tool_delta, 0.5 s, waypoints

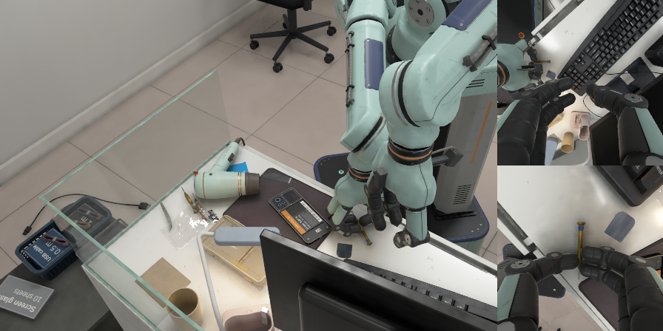R 151 885 660, 0 100 1, -97 0 -23, 1, tips 0 -13 158, 15 11 159, -15 10 159. L 171 660 483, -1 100 0, 30 0 -96, 19, tips 0 21 177, 15 -20 178, -15 -19 178. Camera 886, -8 71 70, 99 11 0

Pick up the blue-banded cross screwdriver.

R499502476502506499499t500503499i500499499m500499499 L500500500500500500501t500500500i500499500m500500500
